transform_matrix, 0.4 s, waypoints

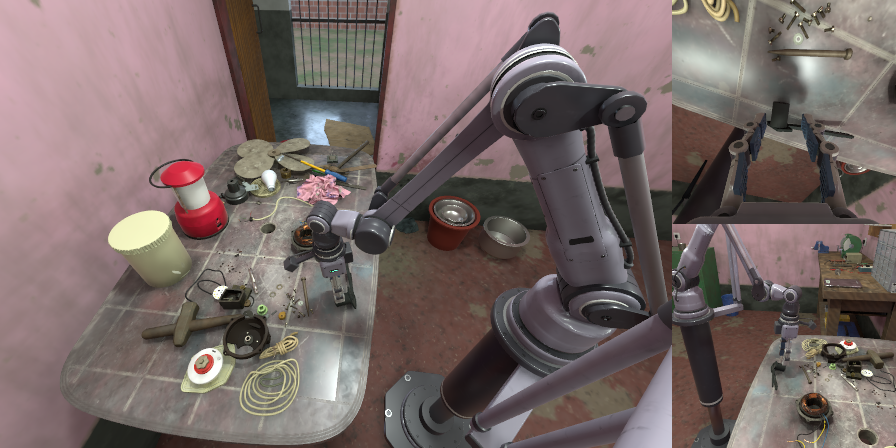R 351 201 795, -8 -8 -99, 90 -44 -3, 48. Camera 64 430 1388, 55 -43 -71, -62 -79 0
matrix: 0.439 0.895 -0.077 0.351 0.892 -0.444 -0.083 0.201 -0.109 -0.033 -0.994 0.795; gripper: 0.048

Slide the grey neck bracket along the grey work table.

matrix: 0.508 0.856 -0.093 0.346 0.840 -0.516 -0.168 0.205 -0.192 0.007 -0.981 0.794
